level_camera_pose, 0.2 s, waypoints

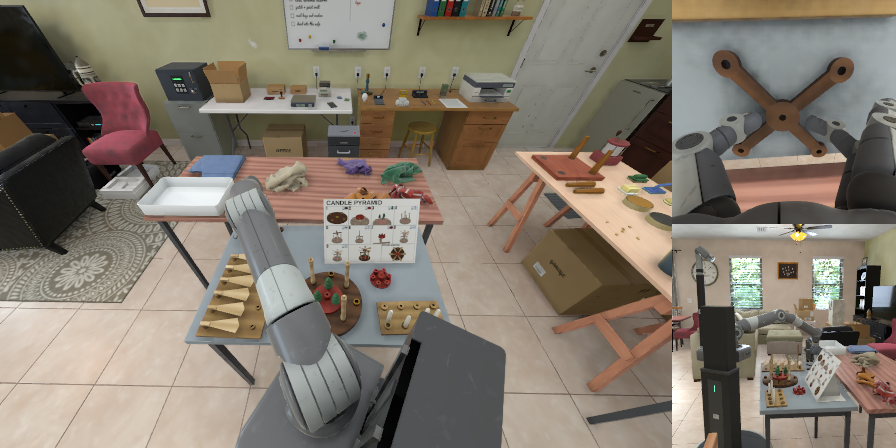R -351 841 779, -3 100 1, -99 -3 12, 57, tips 0 -41 165, 30 119 162, 0 39 167, -30 125 157. Base. Head -61 44. Camera 863, 0 70 71, 100 0 0
R412710445497600501401497512057t500500500i500500500m500500500r500500500 B500500500 E500500

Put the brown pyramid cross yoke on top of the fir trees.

R412713445497600501401496512057i500506494
